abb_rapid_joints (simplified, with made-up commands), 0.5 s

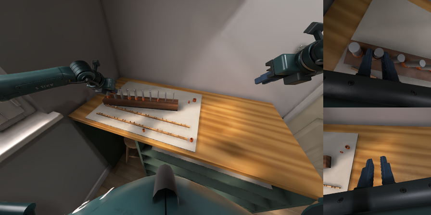R joints 126 79 -102 120 -99 76 42, 472 -349 232, 64 0 -76, 0 -100 0, 15. L joints 98 56 -101 99 -113 55 47, 603 280 93, 62 -5 -78, -8 -100 1, 19. Torso joints 265. Base. Head 1 42. Camera 112 2 418, 74 2 -67, 3 -100 0
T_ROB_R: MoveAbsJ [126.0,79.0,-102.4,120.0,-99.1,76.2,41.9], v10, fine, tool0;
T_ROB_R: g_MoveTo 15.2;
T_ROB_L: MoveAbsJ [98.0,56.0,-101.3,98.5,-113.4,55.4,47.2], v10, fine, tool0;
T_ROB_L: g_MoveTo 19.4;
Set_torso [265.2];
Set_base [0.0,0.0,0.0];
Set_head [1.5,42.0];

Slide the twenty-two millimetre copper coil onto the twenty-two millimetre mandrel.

T_ROB_R: MoveAbsJ [125.9,78.7,-102.5,119.7,-99.1,76.1,41.9], v10, fine, tool0;
T_ROB_L: MoveAbsJ [93.2,55.4,-102.5,97.4,-117.6,51.4,49.5], v80, fine, tool0;
T_ROB_L: g_MoveTo 0.1;
Set_base [0.1,0.2,0.0];
